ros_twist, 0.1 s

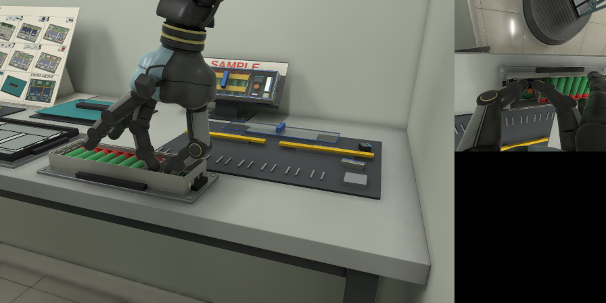R 525 29 46, -15 13 -98, -71 68 20, 7, tips 0 -16 175, 30 113 166, 0 14 179, -30 113 166. Base. Camera 397 -522 269, 37 86 -34, 92 -39 2

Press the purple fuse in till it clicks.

twist: {linear: {x: -0.006, y: 0.002, z: 0.020}, angular: {x: -0.22, y: -0.28, z: 0.00}}
gripper: {position: 0.000}
thumb: {thumb_x: 0.000, thumb_y: 0.009, thumb_z: -0.001}
index: {index_x: 0.000, index_y: 0.000, index_z: 0.000}
middle: {middle_x: 0.000, middle_y: -0.020, middle_z: 0.000}
ring: {ring_x: 0.000, ring_y: 0.000, ring_z: 0.000}
cmd_vel: {linear: {x: 0.000, y: 0.000}, angular: {z: 0.00}}
